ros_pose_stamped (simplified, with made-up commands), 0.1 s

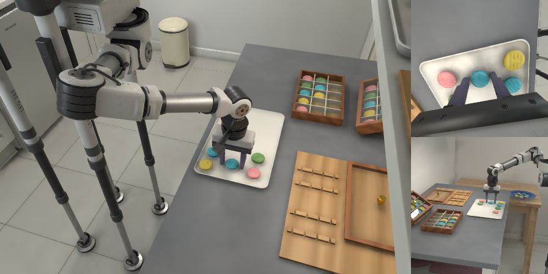R 596 -135 19, 0 0 -100, -100 0 0, 49. Base. Camera 738 -783 758, -24 68 -69, 95 31 -2
pose: {position: {x: 0.5964, y: -0.1354, z: 0.0188}, orientation: {x: -0.707, y: 0.707, z: 0.000, w: 0.000}}
gripper: {position: 0.0490}
base: {forward: 0.0000, left: 0.0000, turn_left: 0.000}

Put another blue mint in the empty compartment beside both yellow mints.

pose: {position: {x: 0.5963, y: -0.1354, z: 0.0189}, orientation: {x: -0.707, y: 0.708, z: 0.000, w: 0.000}}
gripper: {position: 0.0380}
